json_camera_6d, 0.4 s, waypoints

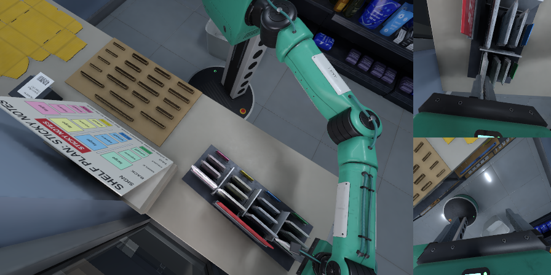R -376 -810 723, -7 32 94, -51 -83 24, 110. L 283 359 597, -8 32 94, 64 -71 29, 7. Base. Camera 795, 8 -32 -94
{"right": {"position": [-0.376, -0.810, 0.723], "rotation": [-0.857, 0.463, -0.224, -0.509, -0.826, 0.241], "gripper": 0.110}, "left": {"position": [0.283, 0.359, 0.597], "rotation": [-0.766, -0.625, 0.151, 0.639, -0.712, 0.292], "gripper": 0.007}, "base": [0.000, 0.000, 0.000]}

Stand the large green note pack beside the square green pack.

{"right": {"position": [-0.377, -0.810, 0.724], "rotation": [-0.858, 0.462, -0.224, -0.508, -0.828, 0.237], "gripper": 0.110}, "left": {"position": [0.282, 0.362, 0.607], "rotation": [-0.773, -0.618, 0.143, 0.629, -0.719, 0.296], "gripper": 0.000}, "base": [0.000, 0.000, 0.000]}
